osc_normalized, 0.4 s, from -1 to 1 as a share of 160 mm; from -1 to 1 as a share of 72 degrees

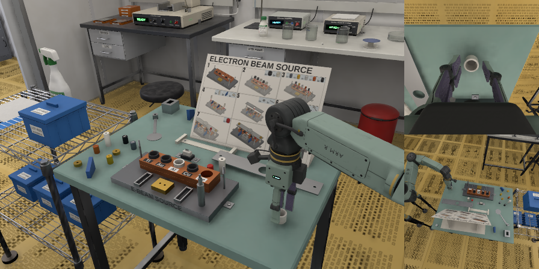R 520 243 38, 0 0 -100, 0 100 0, 46. Base. Camera 321 849 595, 49 -72 -49, -84 -54 -5

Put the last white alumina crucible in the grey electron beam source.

[0.001, 0.000, -0.001, 0.000, 0.000, 0.000, 0.61, 0.000, 0.000, 0.000]
